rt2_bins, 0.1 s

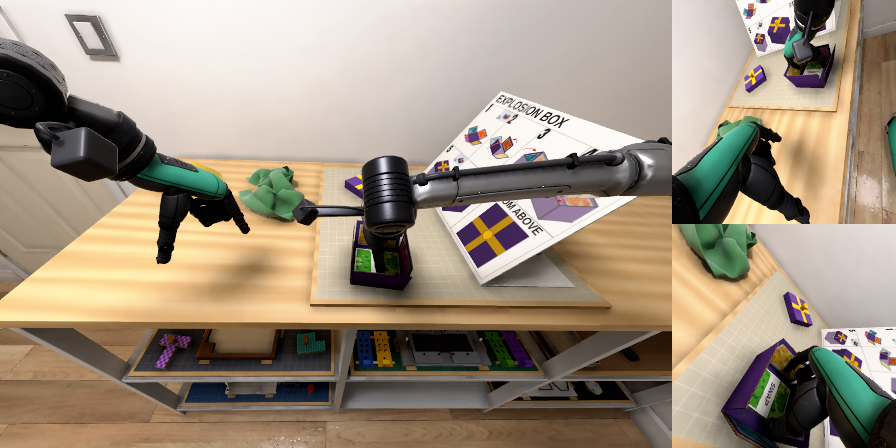R 496 -150 55, -5 -21 -98, 97 -24 0, 49, tips 15 2 124, 14 89 125, 6 44 64, -10 42 57, -22 41 51. L 481 135 128, -9 13 -99, -60 78 16, 71, tips 15 12 123, 15 -104 124, 6 -44 74, -10 -40 66, -21 -39 60. Base. Camera 214 -13 375, 75 -13 -65, -14 -99 4

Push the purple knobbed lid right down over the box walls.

0 127 128 139 134 126 129 131 128 128 128 128 128 128 128 128 129 128 128 131 129 127 131 128 128 128 128 128 128 65 128 128 128 128 128 128 128 128 128 128 128 128 128 128 128 128 128 128
